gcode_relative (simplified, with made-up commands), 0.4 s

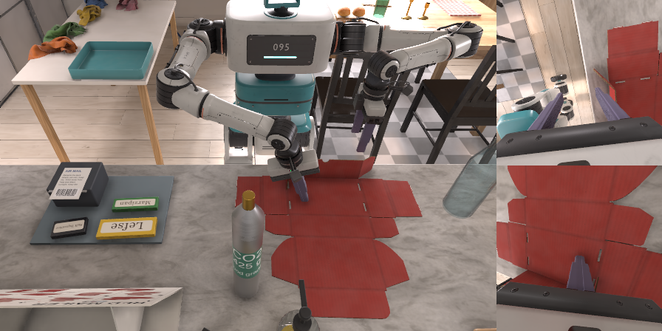R 467 63 15, -4 33 -94, -5 -94 -33, 0. L 289 253 86, -3 0 -100, 100 -5 -3, 80. Base. Camera 1107 -127 776, -71 3 -70, 2 100 2

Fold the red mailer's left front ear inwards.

T2 G91 G1 X3.1 Y10.1 Z-58.6 A0.1 B0.0 C0.5 S79.9
